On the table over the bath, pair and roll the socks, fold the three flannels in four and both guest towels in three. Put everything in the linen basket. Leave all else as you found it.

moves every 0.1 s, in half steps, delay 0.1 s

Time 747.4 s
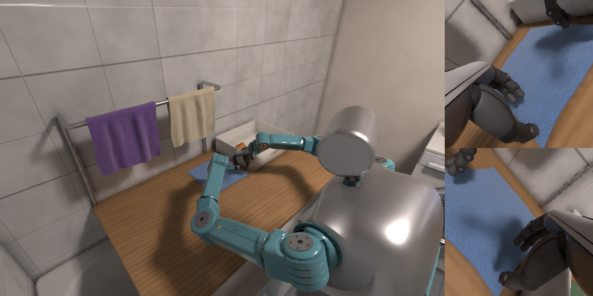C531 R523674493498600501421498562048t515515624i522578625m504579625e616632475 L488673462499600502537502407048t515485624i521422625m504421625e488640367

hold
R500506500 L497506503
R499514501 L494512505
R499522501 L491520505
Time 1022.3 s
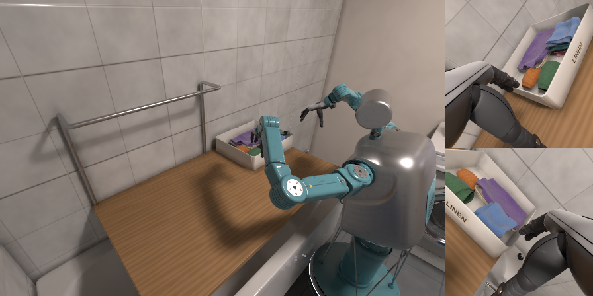C531 R627629541497600502425497566096t515487623i521606624m504606625e702608565 L543632475497599511521512403096t515512623i521396625m504394625e552620382

R506498497e510486496 L521494481496496498500e506496489
R504496499e510488496 L515494487e505494493
R501498499e506492497
L500500497499500499500
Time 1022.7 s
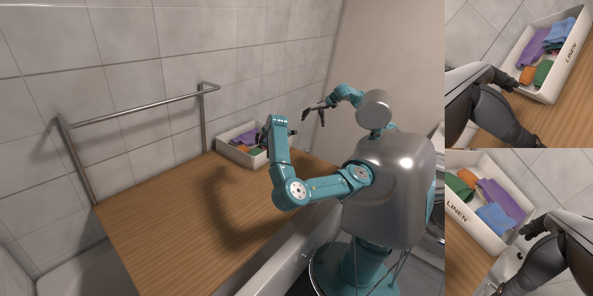C531 R628628540497600502425497566096t515487623i521606624m504606625e704606564 L547631471498600509524509403096t515512623i521396625m504394625e553620380

L500500500
hold
hold
hold
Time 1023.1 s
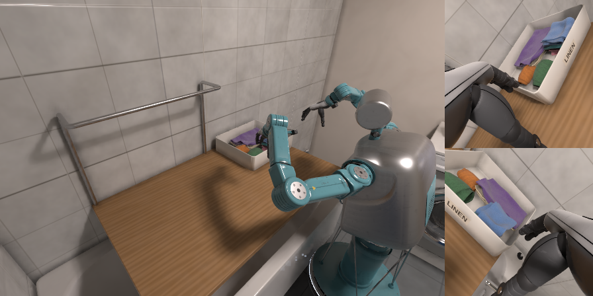C531 R628629540497600502425497566096t515487623i521606624m504606625e704606564 L547631471498600509524509403096t515512623i521396625m504394625e552620380

hold
hold
hold
hold
